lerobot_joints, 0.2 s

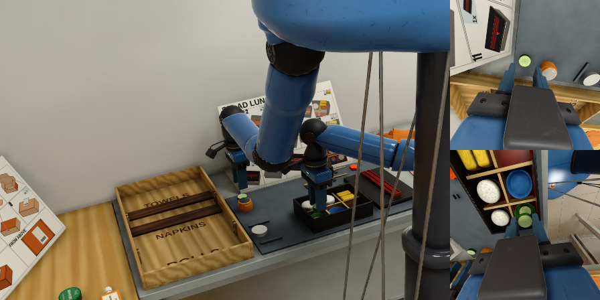R joints -48 5 99 0 -104 138, 335 70 930, 0 0 -100, -100 -1 0, 30. L joints 0 25 69 0 -94 -90, 585 217 921, 0 0 -100, -100 0 0, 39. Torso joints 809. Base. Camera -873 639 1762, 87 -23 -43, -31 -94 -12
{"right_j1.pos": -48.2, "right_j2.pos": 4.6, "right_j3.pos": 99.0, "right_j4.pos": -0.2, "right_j5.pos": -103.8, "right_j6.pos": 137.6, "right_grip.pos": 32, "left_j1.pos": 0.1, "left_j2.pos": 25.0, "left_j3.pos": 68.8, "left_j4.pos": -0.1, "left_j5.pos": -93.7, "left_j6.pos": -90.0, "left_grip.pos": 42, "t1.pos": 809.4, "forward.pos": 0.0, "left.pos": 0.0, "turn_left.pos": 0.0}

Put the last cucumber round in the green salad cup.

{"right_j1.pos": -48.2, "right_j2.pos": 4.6, "right_j3.pos": 99.0, "right_j4.pos": 0.2, "right_j5.pos": -103.7, "right_j6.pos": 137.7, "right_grip.pos": 31, "left_j1.pos": 0.0, "left_j2.pos": 24.9, "left_j3.pos": 68.9, "left_j4.pos": -0.2, "left_j5.pos": -93.7, "left_j6.pos": -89.9, "left_grip.pos": 42, "t1.pos": 809.4, "forward.pos": 0.1, "left.pos": 0.0, "turn_left.pos": 0.0}
